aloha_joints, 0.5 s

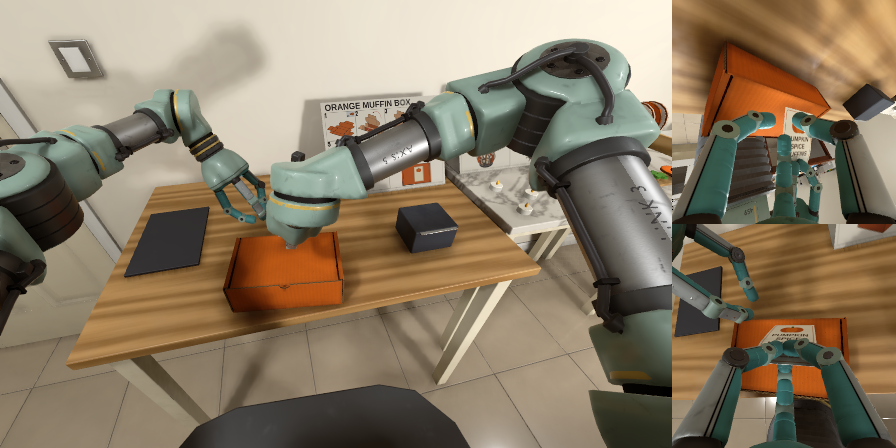R joints 114 15 -107 118 -144 86 31, 531 17 178, 65 14 -74, -38 -79 -48, 0, tips 0 -9 146, 8 2 145, -6 5 146. L joints 99 17 -101 45 -82 108 -38, 611 87 155, -21 -46 -86, 87 -49 5, 23, tips 0 20 147, 17 -10 146, -17 -10 146. Torso joints 281. Base. Head -8 40. Camera 111 -12 526, 76 -11 -64, -15 -99 0
[1.727, 0.297, -1.762, 0.783, -1.437, 1.883, -0.665, 0.16, 0.000, 0.020, 0.147, 0.017, -0.010, 0.146, -0.017, -0.010, 0.146, 1.984, 0.260, -1.876, 2.063, -2.507, 1.493, 0.544, 0.00, 0.000, -0.009, 0.146, 0.008, 0.002, 0.145, -0.006, 0.005, 0.146, 0.281, 0.000, 0.000, 0.000, -0.146, 0.692]

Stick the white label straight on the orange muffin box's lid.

[1.726, 0.300, -1.761, 0.791, -1.437, 1.878, -0.659, 0.16, 0.000, 0.020, 0.147, 0.017, -0.009, 0.146, -0.017, -0.010, 0.146, 1.966, 0.263, -1.878, 2.067, -2.537, 1.497, 0.580, 0.00, 0.000, -0.007, 0.145, 0.004, 0.002, 0.144, -0.002, 0.001, 0.144, 0.281, 0.000, 0.000, 0.000, -0.146, 0.692]
